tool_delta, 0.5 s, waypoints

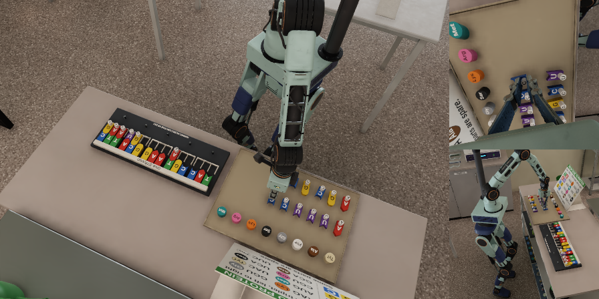R 189 1133 465, 0 100 0, 32 0 95, 13. Base. Camera 1188, 2 87 49, 100 -2 0

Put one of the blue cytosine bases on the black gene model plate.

R562508451499500499495 B500500500
